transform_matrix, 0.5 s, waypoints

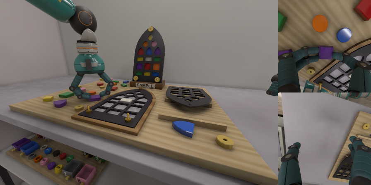R 375 -299 930, 0 0 -100, 0 100 0, 126, tips 0 -75 146, 12 74 147, -12 74 147. L 536 183 845, 0 -1 -100, 39 -92 1, 30, tips 0 26 129, 12 -21 131, -12 -21 130. Base. Camera 192 5 980, 95 5 -31, 6 -100 0
right matrix: -1.000 0.001 -0.001 0.375 0.001 1.000 0.001 -0.299 0.001 0.001 -1.000 0.930; gripper: 0.126; thumb: 0.000 -0.075 0.146; index: 0.012 0.074 0.147; middle: -0.012 0.074 0.147
left matrix: 0.922 0.388 0.003 0.536 0.388 -0.922 -0.006 0.183 0.000 0.006 -1.000 0.845; gripper: 0.030; thumb: 0.000 0.026 0.129; index: 0.012 -0.021 0.131; middle: -0.012 -0.021 0.130
base: 0.000 0.000 0.000

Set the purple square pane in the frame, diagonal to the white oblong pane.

right matrix: -1.000 0.001 -0.001 0.375 0.001 1.000 0.001 -0.299 0.001 0.001 -1.000 0.931
left matrix: 0.893 0.451 0.003 0.532 0.451 -0.893 -0.005 0.177 0.001 0.006 -1.000 0.868; gripper: 0.014; thumb: 0.000 0.020 0.128; index: 0.012 -0.016 0.129; middle: -0.012 -0.018 0.129
